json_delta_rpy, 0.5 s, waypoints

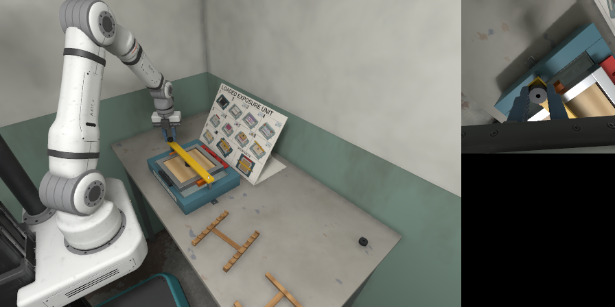R 407 326 121, 0 0 -100, 87 -50 0, 25. Base. Camera 164 -589 735, 40 68 -61, 86 -52 -1

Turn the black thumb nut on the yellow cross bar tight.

{"arm": {"position": {"x": 0.1, "y": 0.1, "z": -0.2}, "rotation": {"roll": 0.0, "pitch": 0.0, "yaw": -6.5}, "grip": 0.36}, "base": {"forward": 0.2, "left": 0.0, "turn_left": 0.0}}
